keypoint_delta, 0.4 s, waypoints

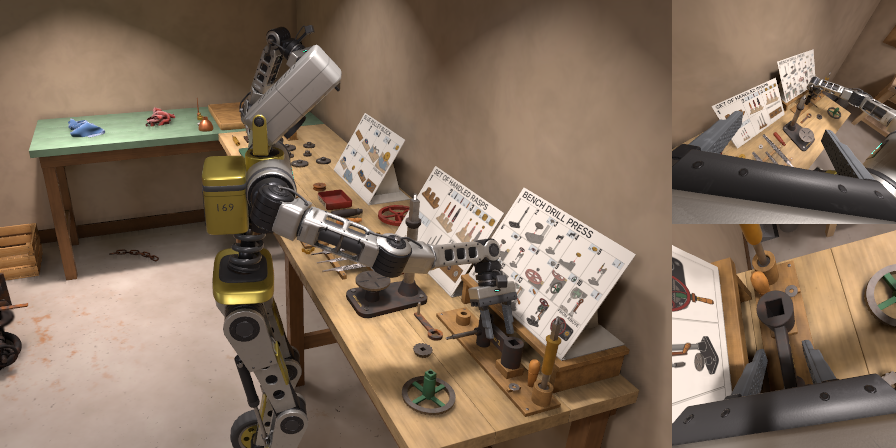R 430 912 1257, 18 86 -47, -94 1 -35, 50. L -23 404 1854, 74 50 -44, -53 3 -85, 110. Base. Camera 1005, 1 44 90, 100 -1 0

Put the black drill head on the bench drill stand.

R505526492497502500497500501 B500500500
